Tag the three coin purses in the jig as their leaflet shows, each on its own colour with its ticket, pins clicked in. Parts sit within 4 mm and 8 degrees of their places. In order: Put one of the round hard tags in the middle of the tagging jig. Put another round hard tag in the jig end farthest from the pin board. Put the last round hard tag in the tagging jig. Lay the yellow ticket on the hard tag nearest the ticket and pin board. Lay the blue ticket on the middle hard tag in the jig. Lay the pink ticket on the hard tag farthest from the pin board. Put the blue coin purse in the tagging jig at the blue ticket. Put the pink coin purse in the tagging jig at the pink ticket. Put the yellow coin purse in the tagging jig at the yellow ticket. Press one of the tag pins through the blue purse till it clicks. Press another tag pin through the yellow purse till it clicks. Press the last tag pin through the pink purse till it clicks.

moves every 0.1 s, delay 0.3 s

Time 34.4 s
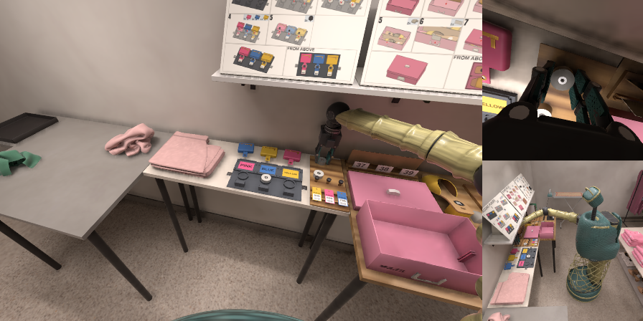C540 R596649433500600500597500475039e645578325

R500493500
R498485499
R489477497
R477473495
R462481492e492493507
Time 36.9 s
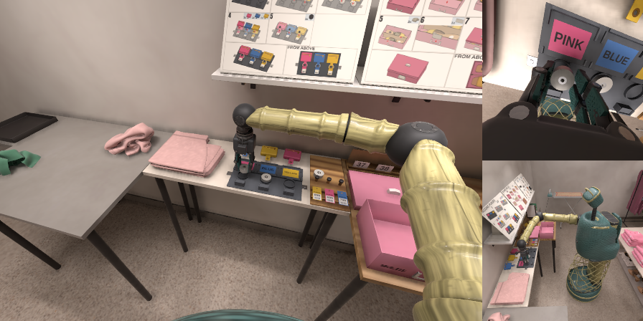C540 R503642411500600500597500476039e606573351

R500501499
hold
hold
hold
R500502500
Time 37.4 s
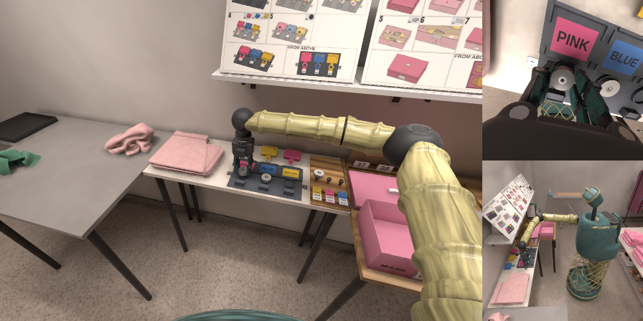C540 R502645411500600500597500476039e605574351

R500505500
R500506500
R500505500
R499505500
R499506499
R500505499
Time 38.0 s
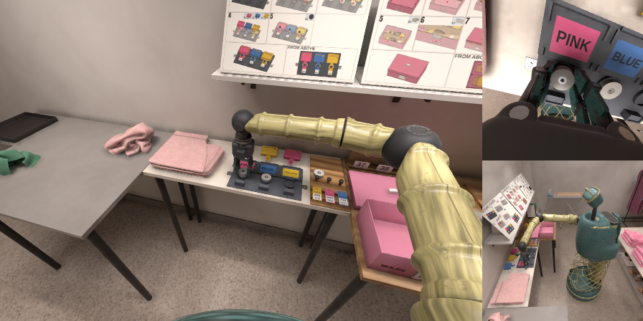C540 R502647411500600500597500476039e605575351

R500503500
R500501500
hold
hold
R500501500500500500516
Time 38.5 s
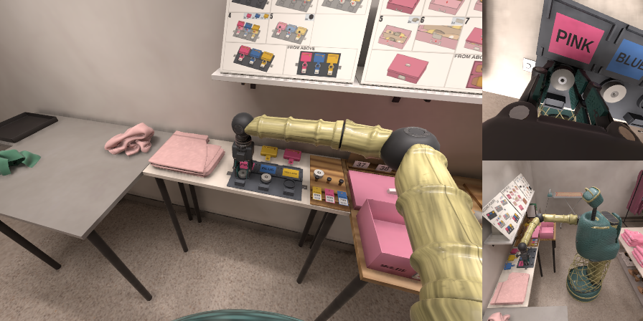C540 R502650411500600500597500476039e605577351

hold
hold
hold
R500496500
R500490500
R505484500
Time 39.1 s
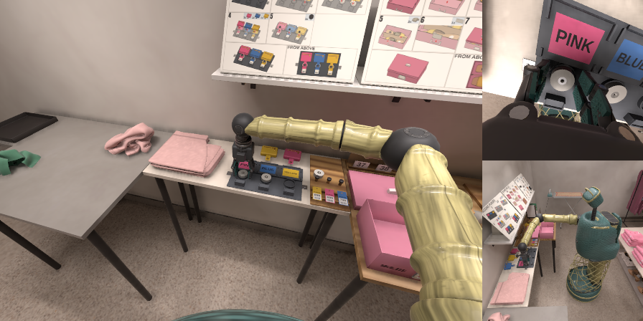C540 R502650411500600500597500476055e605577351

R515478500
R529481500
R542491500e531497485
R549498499e537504481
R552500499
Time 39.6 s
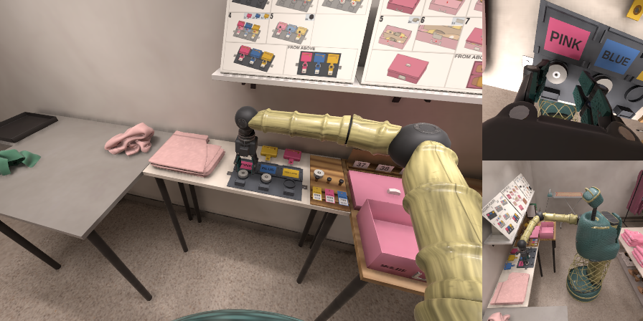C540 R507642411500600500597500476055e608573350

R551500500
R551500500
R552500500
R552500499e530502477
R552500499e529502476
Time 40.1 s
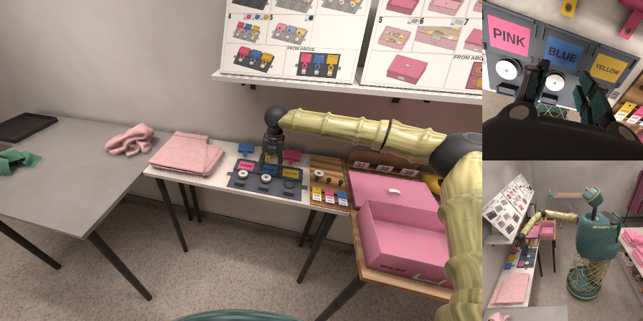C540 R534642411500600500597500476055e627573340

R551499499e527501476
R549499500e525502477
R546499500
R542500500
R536501499
